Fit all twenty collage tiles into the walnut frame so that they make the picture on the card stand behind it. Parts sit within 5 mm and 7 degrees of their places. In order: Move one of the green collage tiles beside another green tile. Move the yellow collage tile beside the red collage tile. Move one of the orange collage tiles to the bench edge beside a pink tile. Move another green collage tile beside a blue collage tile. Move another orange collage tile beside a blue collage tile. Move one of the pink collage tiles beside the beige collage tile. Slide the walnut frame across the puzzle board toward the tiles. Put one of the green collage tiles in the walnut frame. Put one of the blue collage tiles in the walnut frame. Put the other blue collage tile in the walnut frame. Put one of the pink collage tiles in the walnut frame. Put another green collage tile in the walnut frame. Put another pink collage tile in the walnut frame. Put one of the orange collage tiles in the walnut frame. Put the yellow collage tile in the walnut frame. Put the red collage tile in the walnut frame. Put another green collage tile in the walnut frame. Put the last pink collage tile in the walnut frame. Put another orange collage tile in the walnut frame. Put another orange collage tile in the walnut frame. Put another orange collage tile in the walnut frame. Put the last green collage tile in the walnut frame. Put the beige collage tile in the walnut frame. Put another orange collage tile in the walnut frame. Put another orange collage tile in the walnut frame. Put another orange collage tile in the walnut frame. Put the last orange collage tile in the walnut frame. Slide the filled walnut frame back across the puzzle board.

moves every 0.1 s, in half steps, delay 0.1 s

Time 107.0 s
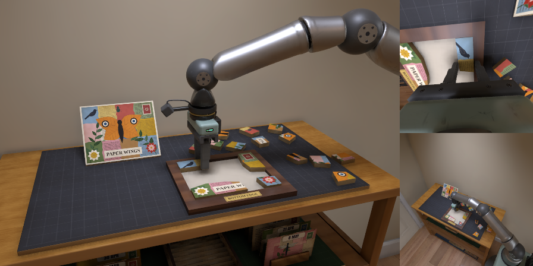C523 R502605445500600500470500595041e589522448

R506476508500504500500
R514468522500512500512
R531472547500526500500
R546484571500540500500
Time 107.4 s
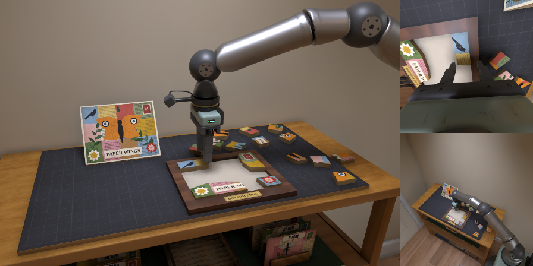C523 R506599450500600500480500598053e593515450

R557492586500548500500
R560498594500550500500e540448537
R563500595500552500500e537456536
R563500595500552500500e535462531
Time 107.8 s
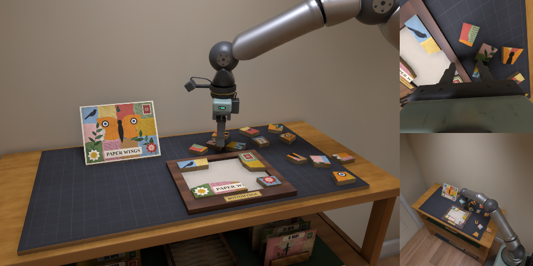C523 R519599470500600500518500598053e601504458

R562500593500552500500e533468527
R563500595502552499500e529474527
R563502595501552497500
R559502590500550500500
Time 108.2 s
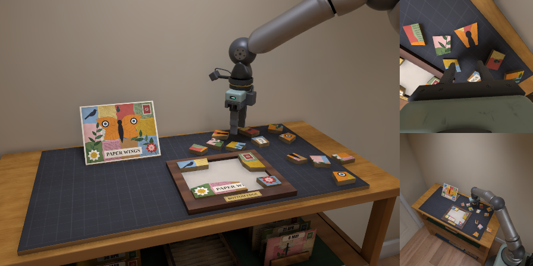C523 R533599491500600500555500583053e608498464

R546508571500540500500
R533510551500528500500
R516510528500514500500
R507506510
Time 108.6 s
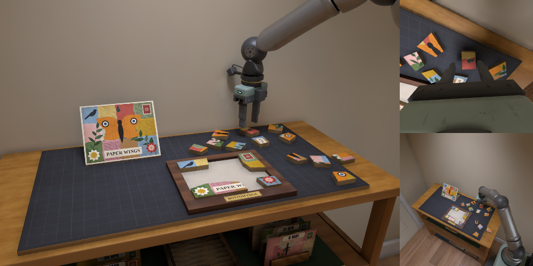C523 R541600503499600500573501569053e611496467

hold
hold
R500500500500502500500
hold
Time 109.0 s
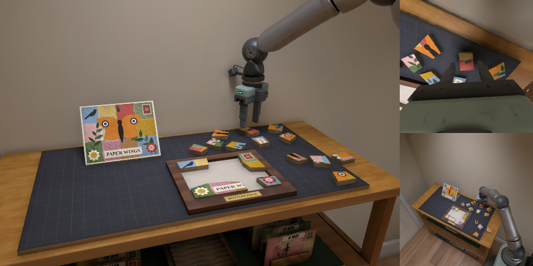C523 R541601503499600500573500568053e611496467

hold
R500506500
R500512500
R500520500
